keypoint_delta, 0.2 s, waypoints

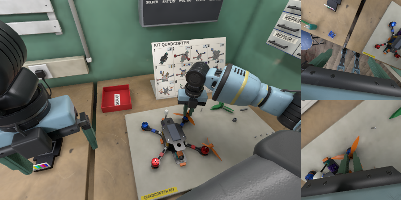R 170 489 438, 0 100 1, 100 0 -9, 14. L -176 274 136, 0 100 0, 91 0 42, 110. Base. Head -25 43. Camera 1370, 0 68 73, 100 0 0

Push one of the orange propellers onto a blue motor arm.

R500501501514500497486500499 L500499502 B500500500
